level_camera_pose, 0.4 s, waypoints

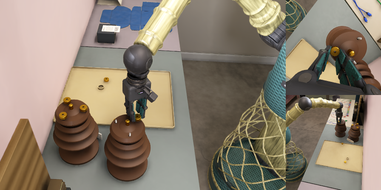R 7 700 648, 0 100 -1, -88 0 -47, 25. Base. Camera 1765, 3 69 73, 100 -5 0
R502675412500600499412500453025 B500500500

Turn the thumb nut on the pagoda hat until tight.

R505675412499600500411500546021
